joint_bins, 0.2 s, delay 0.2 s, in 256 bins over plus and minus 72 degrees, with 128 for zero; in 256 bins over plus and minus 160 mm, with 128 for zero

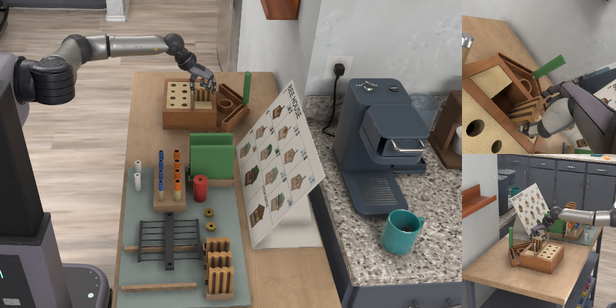R joints 77 -8 -92 89 96 -53 7, 429 -530 929, -5 -1 -100, 6 -100 1, 36, tips 14 7 104, 13 73 105, 5 38 53, -8 36 47. Torso joints 799. Base. Camera -1024 -564 1897, 76 -4 -65, 0 -100 6

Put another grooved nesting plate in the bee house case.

128 128 128 128 128 128 128 148 127 125 128 128 130 128 128 128 132 128 126 132 128 128 128 128
